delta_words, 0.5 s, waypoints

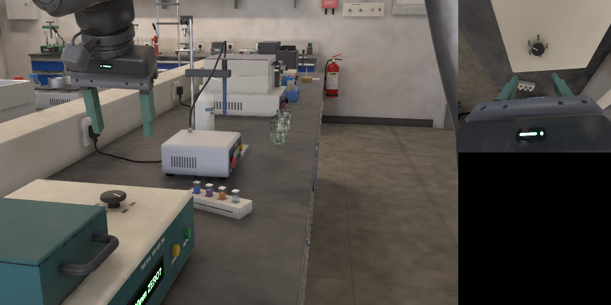R -159 154 686, 1 95 31, -99 -4 15, 69. Camera 1250, 0 27 96, 100 0 0

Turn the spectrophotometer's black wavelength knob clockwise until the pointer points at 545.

R left 31 down 44 near 7 tipnear 18 ccw 1
